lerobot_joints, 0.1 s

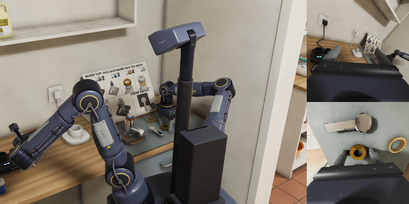R joints 37 53 55 84 116 -77 -68, 537 -265 844, 0 0 -100, 99 16 0, 70. L joints 67 -1 -9 115 78 90 69, 335 448 1091, 93 -36 -7, -31 -86 40, 110. Torso joints 455. Base. Camera -1034 662 1843, 80 -43 -42, -46 -89 4
{"right_j1.pos": 36.7, "right_j2.pos": 53.0, "right_j3.pos": 54.9, "right_j4.pos": 83.9, "right_j5.pos": 116.1, "right_j6.pos": -76.5, "right_j7.pos": -68.1, "right_grip.pos": 64, "left_j1.pos": 67.3, "left_j2.pos": -0.6, "left_j3.pos": -9.0, "left_j4.pos": 115.3, "left_j5.pos": 77.8, "left_j6.pos": 90.0, "left_j7.pos": 69.3, "left_grip.pos": 100, "t1.pos": 454.5, "forward.pos": 0.0, "left.pos": 0.0, "turn_left.pos": 0.0}

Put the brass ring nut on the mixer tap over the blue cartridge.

{"right_j1.pos": 36.6, "right_j2.pos": 53.2, "right_j3.pos": 54.8, "right_j4.pos": 83.6, "right_j5.pos": 116.1, "right_j6.pos": -76.6, "right_j7.pos": -68.2, "right_grip.pos": 27, "left_j1.pos": 67.3, "left_j2.pos": -0.6, "left_j3.pos": -9.0, "left_j4.pos": 115.3, "left_j5.pos": 77.8, "left_j6.pos": 89.9, "left_j7.pos": 69.3, "left_grip.pos": 100, "t1.pos": 454.5, "forward.pos": 0.0, "left.pos": 0.3, "turn_left.pos": 0.0}
